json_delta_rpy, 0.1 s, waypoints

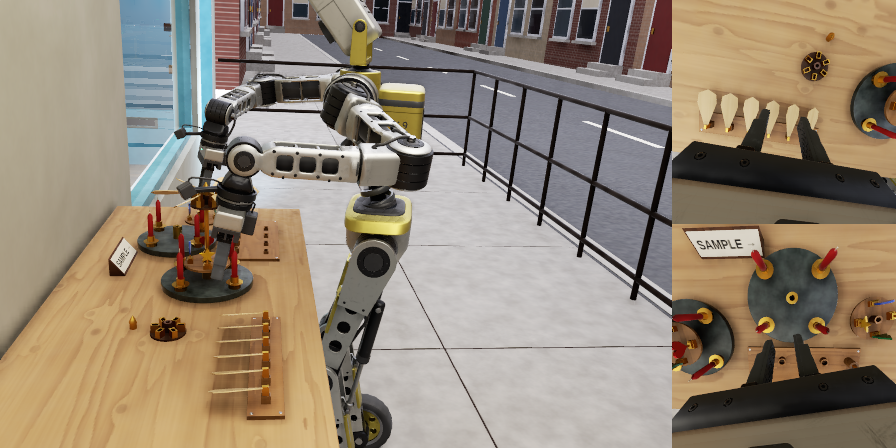R 428 74 157, 20 9 -98, 44 -90 0, 27. L 223 581 171, 21 4 -98, 18 -98 0, 40. Base. Camera -89 1555 610, 10 -94 -33, -99 -13 5

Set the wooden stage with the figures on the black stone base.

{"right": {"position": {"x": 30.5, "y": -82.9, "z": -4.6}, "rotation": {"roll": -0.5, "pitch": 0.4, "yaw": -0.1}}, "left": {"position": {"x": -0.2, "y": -0.5, "z": 0.4}, "rotation": {"roll": 0.1, "pitch": 0.0, "yaw": 0.0}}, "base": {"forward": -0.1, "left": -0.1, "turn_left": 0.0}}
